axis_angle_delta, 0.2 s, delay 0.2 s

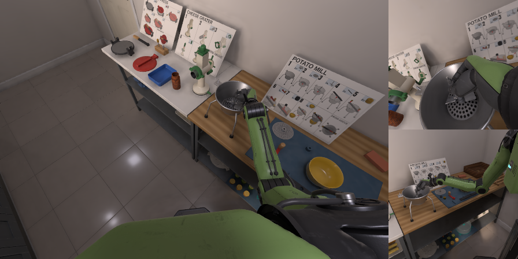R 657 -273 1052, 70 42 -58, 49 -87 -4, 0, tips 14 35 124, 16 57 126, 6 44 67, -10 35 65. Base. Camera 118 -7 1633, 52 -5 -85, -10 -99 0

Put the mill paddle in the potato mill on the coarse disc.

position: 0.0 0.1 -0.1; rotation: -0.57 -0.11 -0.82 0.2; gripper: 0.0; thumb: 0.0 0.8 -0.3; index: 0.2 -0.8 -0.3; middle: 0.0 0.0 0.0; ring: 0.0 0.0 0.0
base: 0.0 0.0 0.0
